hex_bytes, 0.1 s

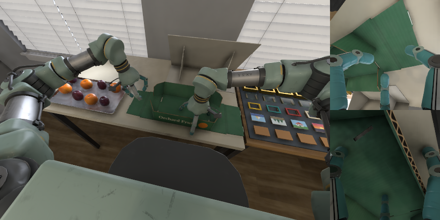R 143 511 328, 0 100 2, -96 1 -28, 142, tips 0 -82 146, 71 41 146, -71 42 147. L -124 447 424, 30 95 -6, -93 30 22, 59, tips 0 51 146, 27 -15 133, -26 -16 132. Base. Head 12 54. Camera 525, 0 81 59, 100 0 0

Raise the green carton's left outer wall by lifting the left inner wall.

8008008008008008000E78008008008008008008037F37FE7F284D8D77E98098018CA8008177FD800800800800800800800800800800800
